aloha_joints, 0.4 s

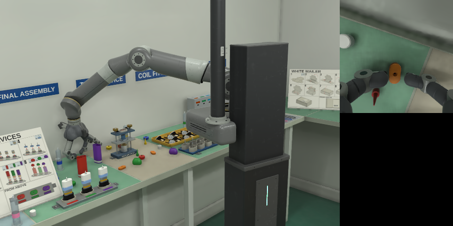R joints -49 68 0 57 -29 59 101, 580 526 818, 18 -5 -98, 49 -86 13, 25, tips 0 -25 158, 30 125 157, 0 23 160, -30 125 157. Torso joints 797. Base. Camera -1099 909 1434, 86 -46 -24, -48 -88 -3
[-0.851, 1.194, 0.005, 1.000, -0.498, 1.029, 1.761, 0.16, 0.000, -0.025, 0.158, 0.030, 0.125, 0.157, 0.000, 0.023, 0.160, -0.030, 0.125, 0.157, 0.797, 0.000, 0.000, 0.000]

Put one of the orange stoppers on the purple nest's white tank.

[-0.852, 1.219, 0.003, 0.986, -0.495, 1.015, 1.768, 0.15, 0.000, -0.024, 0.158, 0.030, 0.126, 0.157, 0.000, 0.021, 0.160, -0.030, 0.125, 0.157, 0.797, 0.000, 0.000, 0.001]
